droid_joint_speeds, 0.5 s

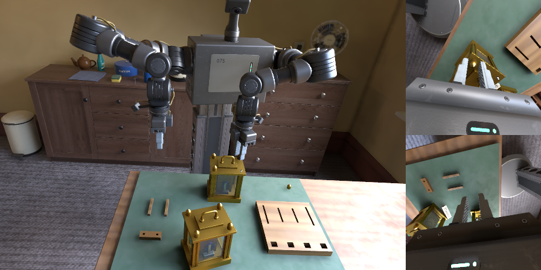R joints 127 53 -126 137 -71 11 89, 379 -340 239, 0 0 -100, -99 17 0, 23. L joints 105 -6 -106 106 -69 9 125, 403 -33 180, 0 0 -100, 98 21 0, 25. Torso joints 751. Base. Camera 1220 -406 765, -84 22 -50, 22 97 7

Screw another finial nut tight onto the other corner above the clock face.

[0.00, 0.00, 0.00, 0.00, 0.00, 0.00, 0.00, 0.79, 0.00, -0.01, 0.00, 0.00, 0.00, 0.01, 1.11, 0.98, -0.001, 0.000, 0.000, 0.000]
